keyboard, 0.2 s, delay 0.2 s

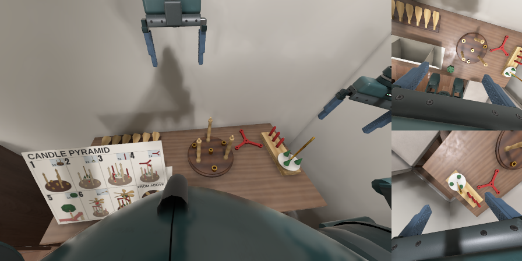R 454 277 286, -8 100 1, -90 -8 42, 110. L -47 131 370, 0 100 0, 99 0 12, 110. Base. Head -7 48. Camera 604, 0 74 67, 100 0 0

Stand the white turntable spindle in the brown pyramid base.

R> a3 f5 w7 l2
